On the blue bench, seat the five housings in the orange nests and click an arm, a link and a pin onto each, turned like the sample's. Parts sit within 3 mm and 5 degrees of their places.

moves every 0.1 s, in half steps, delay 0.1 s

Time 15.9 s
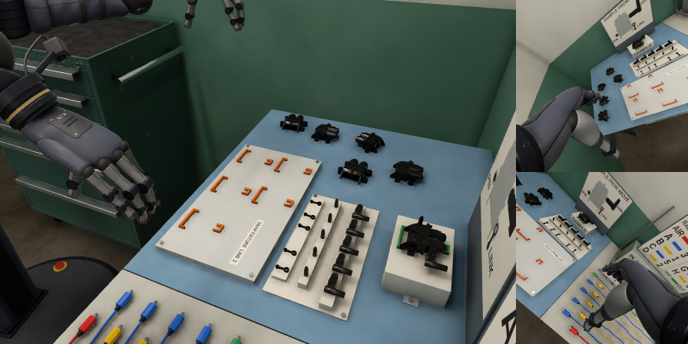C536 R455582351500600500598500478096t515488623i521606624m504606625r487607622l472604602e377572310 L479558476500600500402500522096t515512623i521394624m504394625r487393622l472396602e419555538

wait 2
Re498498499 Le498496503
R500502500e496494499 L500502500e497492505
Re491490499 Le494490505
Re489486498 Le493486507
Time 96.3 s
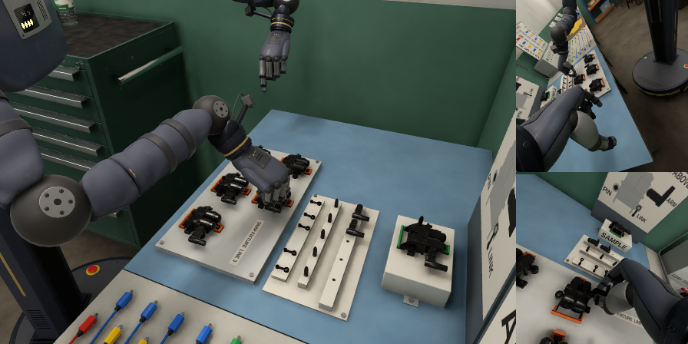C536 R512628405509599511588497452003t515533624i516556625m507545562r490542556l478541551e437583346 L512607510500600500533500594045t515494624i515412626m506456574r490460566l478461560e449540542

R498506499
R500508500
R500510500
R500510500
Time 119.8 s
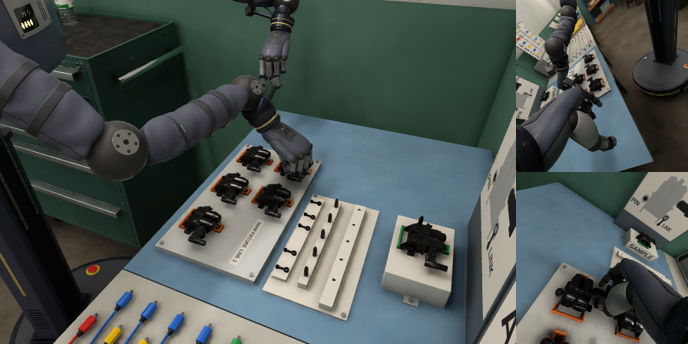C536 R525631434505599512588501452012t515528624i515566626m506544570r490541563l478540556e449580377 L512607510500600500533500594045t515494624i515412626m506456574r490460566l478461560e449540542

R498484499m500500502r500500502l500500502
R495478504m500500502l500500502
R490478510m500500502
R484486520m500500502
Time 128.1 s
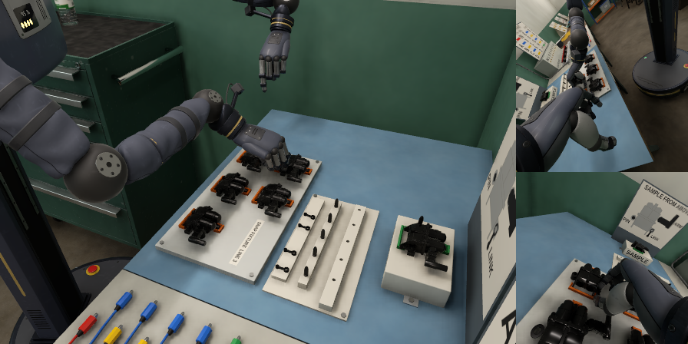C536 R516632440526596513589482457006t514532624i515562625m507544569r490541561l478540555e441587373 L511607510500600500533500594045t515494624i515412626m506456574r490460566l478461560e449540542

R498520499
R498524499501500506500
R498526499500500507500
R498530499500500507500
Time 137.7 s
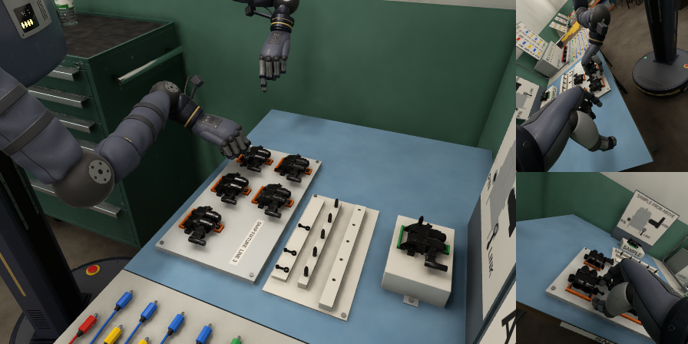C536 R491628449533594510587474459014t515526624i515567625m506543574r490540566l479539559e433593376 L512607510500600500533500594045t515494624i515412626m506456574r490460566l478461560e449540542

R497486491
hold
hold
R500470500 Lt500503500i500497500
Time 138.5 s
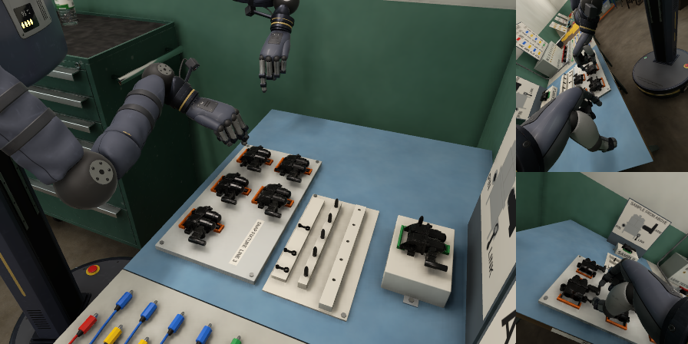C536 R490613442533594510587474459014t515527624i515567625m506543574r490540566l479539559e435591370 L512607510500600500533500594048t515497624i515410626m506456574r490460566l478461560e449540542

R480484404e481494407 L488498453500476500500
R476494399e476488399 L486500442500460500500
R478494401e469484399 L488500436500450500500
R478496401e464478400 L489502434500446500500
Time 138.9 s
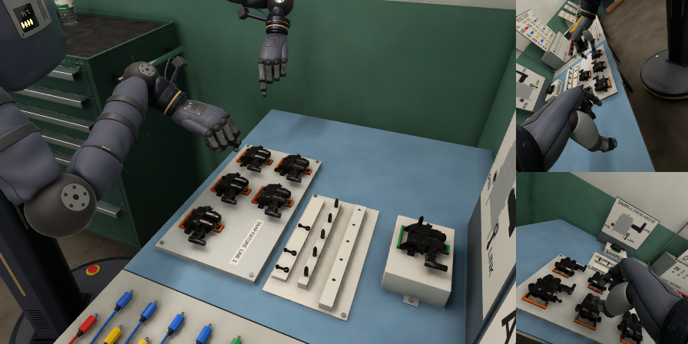C536 R485611421533594510587474459014t515527624i515567625m506543574r490540566l479539559e430589349 L509608498500600501507499600048t515497624i515410626m506456574r490460566l478461560e443540548

R480496402e459470400 L490500433498444499500
R479494399e456462400 L490500433498444499500
R478494401e453454403 L488500432500444500500
R480494404e450446406 L489500434500446500500
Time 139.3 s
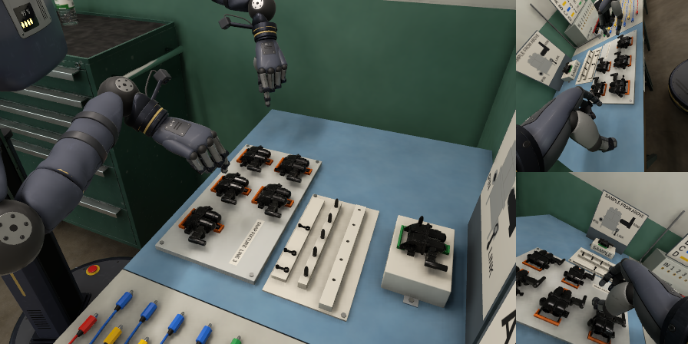C536 R481610403533594510587474459014t515527624i515567625m506543574r490540566l479539559e421581328 L507608486500600501472499596048t515497624i515410626m506456574r490460566l478461560e440537551

R482494408e450438413 L489498437498450499500
R482496423e456440429 L490500440498452499500e514490490
R487498438 L490500440498452499500e512514486
R492498458 L491502438500450500500e513536480
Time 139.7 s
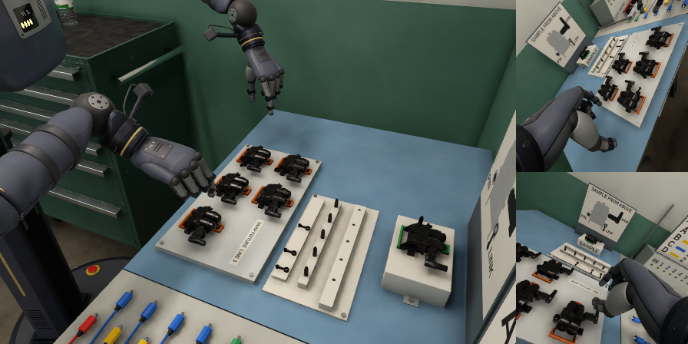C536 R477609384533594510587474459014t515527624i515567625m506543574r490540566l479539559e411569312 L505608472500600500439500579048t515497624i515410626m506456574r490460566l478461560e443535549

L492502437500446500500e519548469
R499500497 L494514438500446500500
L496534442498450499500
L496550456499462497500
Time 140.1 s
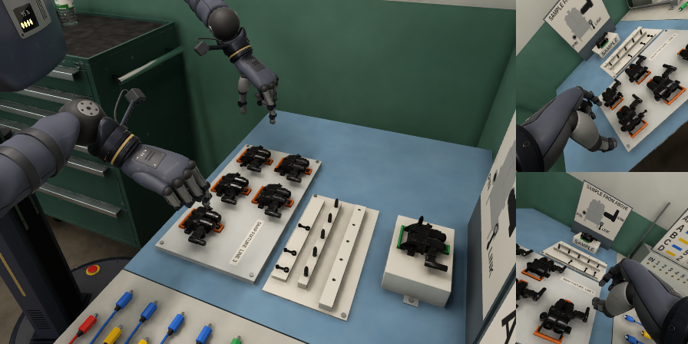C536 R477608381533594510587474459014t515527624i515567625m506543574r490540566l479539559e410566310 L503611458500600500412500548048t515497624i515410626m506456574r490460566l478461560e448546541

L497556479501480498500
L499546494
L499524502500498500500
hold
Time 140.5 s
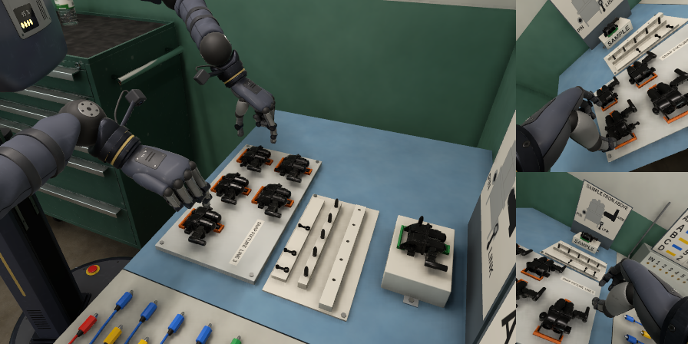C536 R477608381533594510587474459014t515527624i515567625m506543574r490540566l479539559e410566310 L503620455500600500408500540048t515497624i515410626m506456574r490460566l478461560e448553537

hold
hold
L500512500t500498500i500501500
L500526500t500491500i500508500m500500499r500500499l501500499
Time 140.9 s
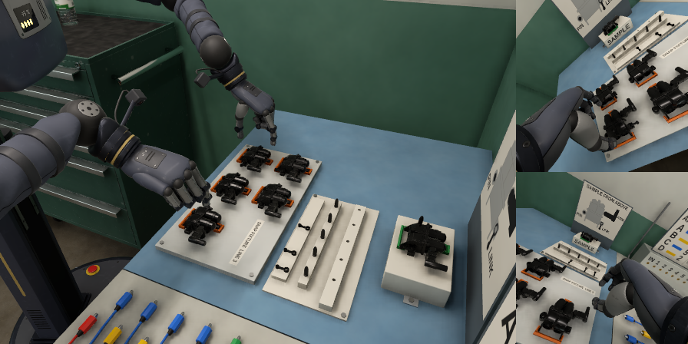C536 R477608381533594510587474459014t515527624i515567625m506543574r490540566l479539559e410566310 L503620455500600500408500539048t515497624i515410626m506456574r490460566l478461560e448554537

L500536500t500497500i500502500m500500501r499500500l501500500
L500538500t500490500i500509500m500500498r500500498l500500498e498514492
L500534500t500496500i500503500m500500501r500500501l500500501e500510493
L500528500i500503500r500500501l500500501
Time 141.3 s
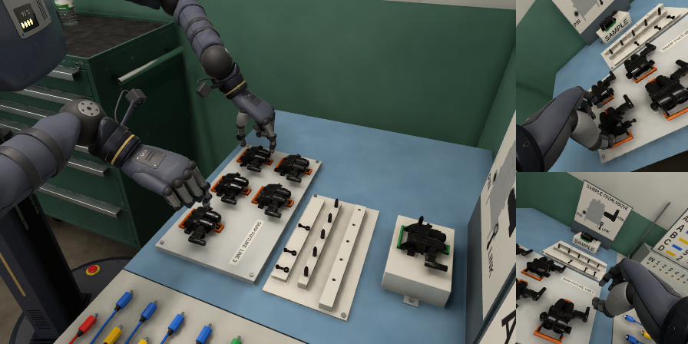C536 R477608381533594510587474459014t515527624i515567625m506543574r490540566l479539559e410566310 L503629455500600500408500539035t515487625i515418626m506457573r490460565l479461559e448557535

L500520500t500498500i500505500m500500501
L500512500t500502500i500504500
Li500500499
Lt500491499i501507499m500500499r500500499l500500499
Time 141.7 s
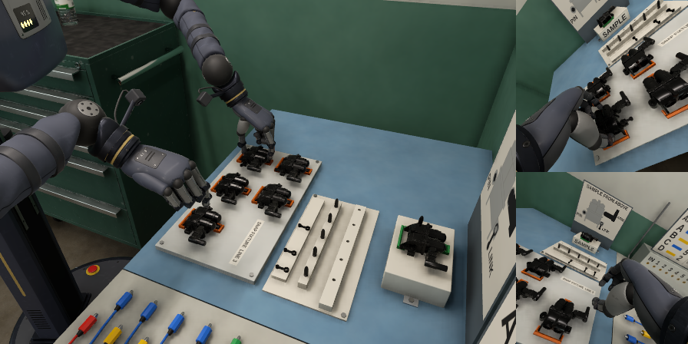C536 R477608381533594510587474459014t515527624i515567625m506543574r490540566l479539559e410567310 L503631455500600500408500539036t515489625i515420626m506457574r490460566l479461560e447558534

Lt501482498i502515498m500500497r500500497l501500497
Lt501477497i502521497
Lm500500497r500500497l501499497
Lt502476496i502522496m500500497r500500497l501500497
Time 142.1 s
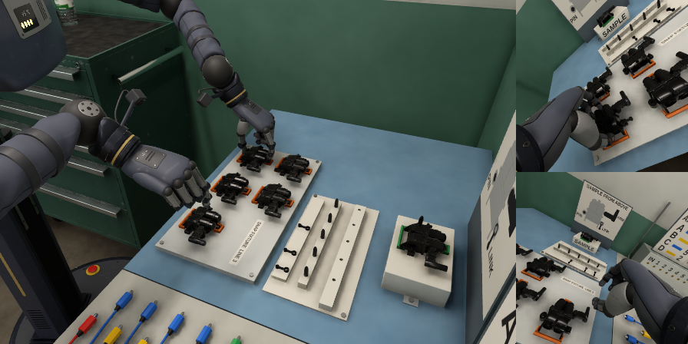C536 R477608381533594510587474459014t515527624i515567625m506543574r490540566l479539559e410567310 L503632455500600500408500539033t515487624i515422625m506456571r490460563l479461557e447558534

Lm500500497r500500497l500500498
Lm500500497r500500497l500500498
hold
L500494500m500500497r500499497l500499498
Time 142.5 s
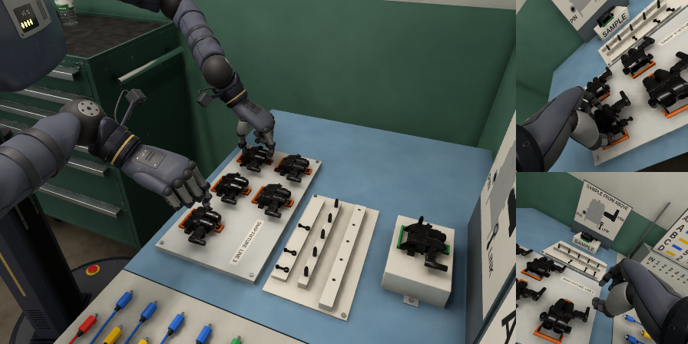C536 R477608381533594510587474459014t515527624i515567625m506543574r490540566l479539559e410567310 L503632455500600500408500539033t515487624i515422625m506456568r490460560l479460554e447558534

L500488500
L502484501m500500497r500499498l500499498
L500480500
L500472500
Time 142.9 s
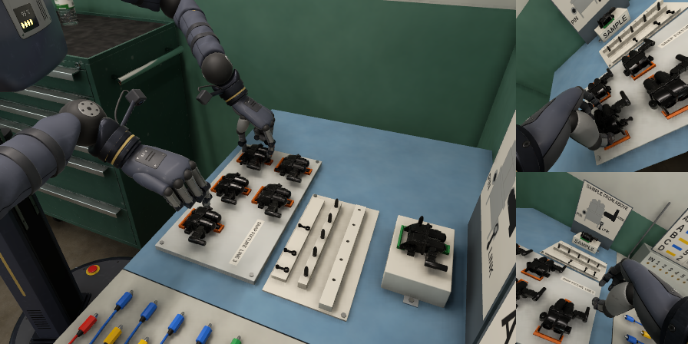C536 R477608381533594510587474459014t515527624i515567625m506543574r490540566l479539559e410567310 L503629455500600500408500539033t515487624i515422625m506456564r490459557l478459552e448557535

L500466500499500497500m500499499r500499499l500499499
L503462502501500488500
L508460503502500479500
L509464504504502473500r499498499
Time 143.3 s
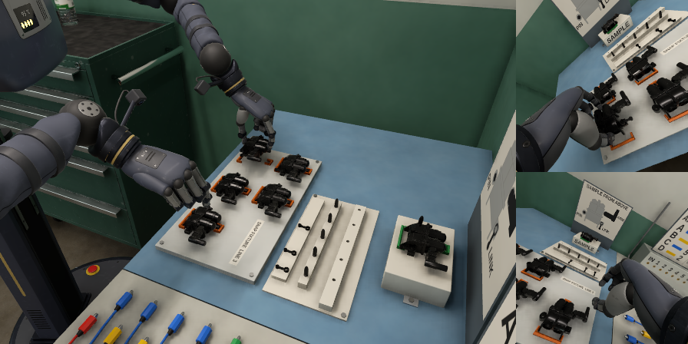C536 R477608381533594510587474459014t515527624i515567625m506543574r490540566l479539559e410567310 L504620455508600501408508539033t515487624i515422625m506455563r490458556l478458551e447555537

L511470505505502472500e490502510
L509476504502502475500e493502507
L508482503502502479500
L503492502500502483500
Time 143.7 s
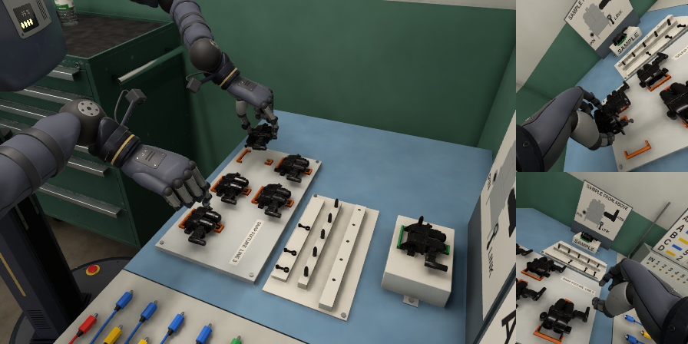C536 R477608381533594510587474459014t515527624i515567625m506543574r490540566l479539559e410567310 L507615456525597502411522541033t515487624i515422625m506455563r490457556l478458551e445556539

L499498502496502481500
L496502502495504479500
L494502501493504478500
L497502501492504476500
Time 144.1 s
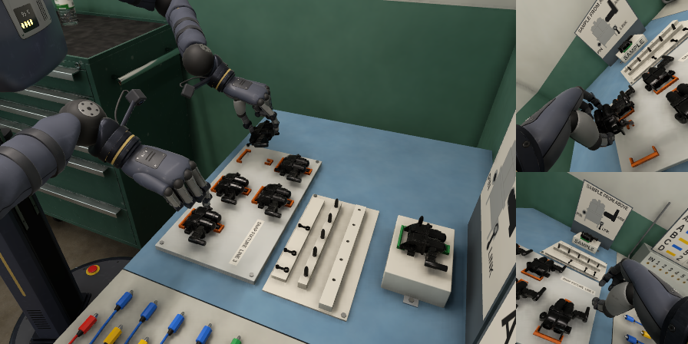C536 R477608381533594510587474459014t515527624i515567625m506543574r490540566l479539559e410567310 L507615456540591498417537542033t515487624i515422625m506455563r490457556l478458551e440560541

L496502502491504474500
L496502502489504478500
L496502502487504484500e474518509
L498502503481502489500
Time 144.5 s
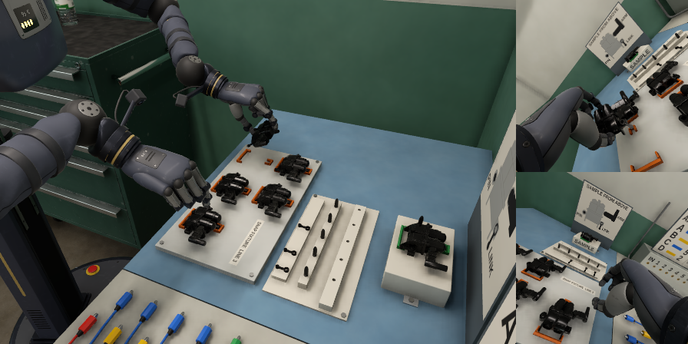C536 R477608381533594510587474459014t515527624i515567625m506543574r490540566l479539559e410567310 L507615456553584491425552541033t515487624i515422625m506455563r490457556l478458551e433566544

L499502504477500494500
L501502503475500498500
L501500503476500500500
L501500503479500505500
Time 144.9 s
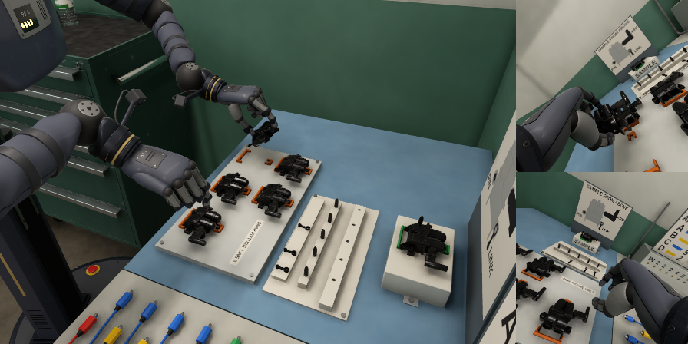C536 R477608381533594510587474459014t515527624i515567625m506543574r490540566l479539559e410567310 L507615456556579476427561531033t515487624i515422625m506455563r490457556l478458551e428569545

L501498503486500507500
L502498501492500504500
hold
hold
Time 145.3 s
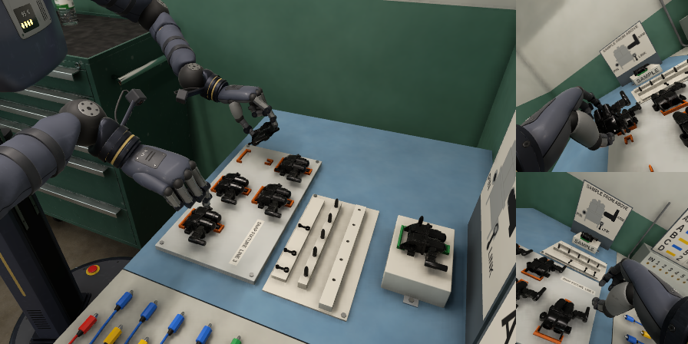C536 R477608381533594510587474459014t515527624i515567625m506543574r490540566l479539559e410567310 L507615456553579470425560526033t515487624i515422625m506455563r490457556l478458551e427569546

L498500499
hold
hold
L499502497504502508500e519480501
L499504497511504520500
